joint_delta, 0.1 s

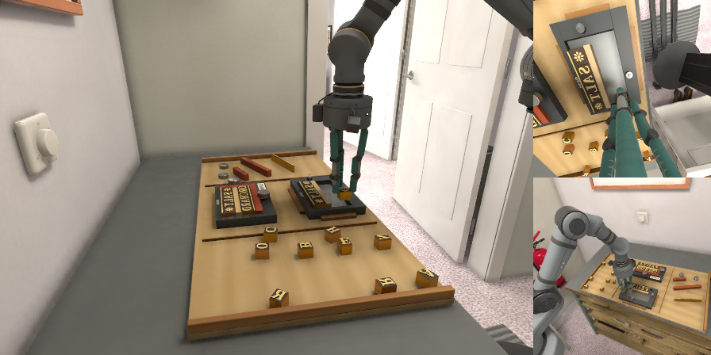R joints -16 30 36 110 -10 39 22, 557 -39 876, 0 0 -100, -72 -69 0, 31. Torso joints 755. Base. Camera 653 690 1182, 10 -92 -37, -100 -9 -3

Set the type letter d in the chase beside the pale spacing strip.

R496504516503507477511496 B500500500
